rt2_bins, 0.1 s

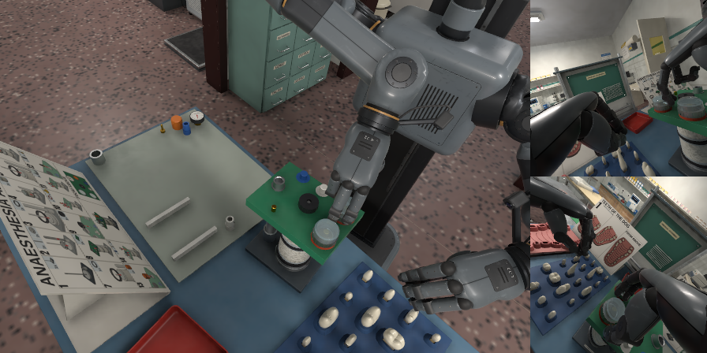R 468 32 248, 0 0 -100, 99 14 0, 56, tips 16 11 123, 27 82 125, 6 84 124, -13 41 66. L 528 177 236, 23 -53 -82, -84 32 -44, 0, tips 15 -38 123, 24 -49 124, 6 -50 124, -13 -51 121. Base. Camera 849 102 723, -53 -35 -77, -63 78 7

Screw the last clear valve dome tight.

0 128 127 137 128 128 128 94 128 128 128 128 128 128 128 128 129 128 128 128 128 128 128 128 128 128 255 128 128 128 128 128 128 128 128 128 128 128 128 128 128 128
